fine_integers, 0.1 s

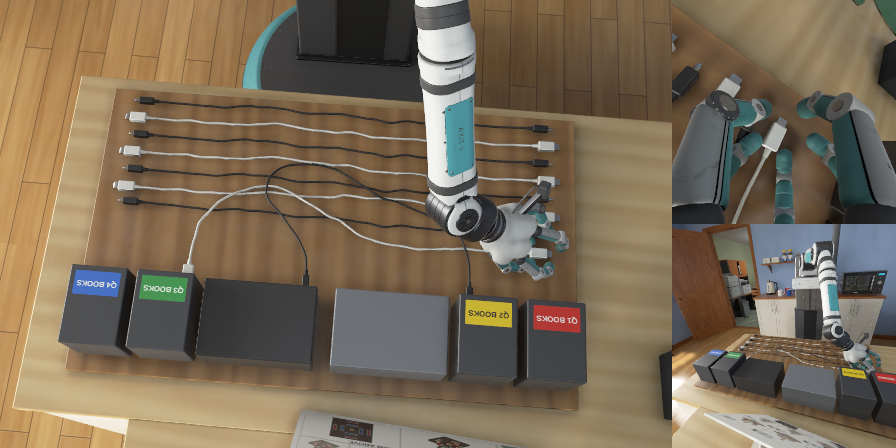R 642 365 44, 0 72 -70, 95 -22 -22, 50, tips 0 -33 147, 32 -10 147, 20 27 147, -19 26 147, -31 -10 147. Base. Camera 1075 31 1412, -31 -2 -95, -7 100 0
64241,36541,4357,-19669,-14262,-6076,4962,0,-3285,14674,3176,-1001,14710,1951,2680,14656,-1873,2648,14686,-3063,-1002,14662,0,0,0

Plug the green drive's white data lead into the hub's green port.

64106,36623,3992,-19637,-14242,-6104,5155,0,-3339,14668,3168,-990,14714,2003,2716,14663,-2243,2772,14828,-3515,-837,14725,0,0,-2
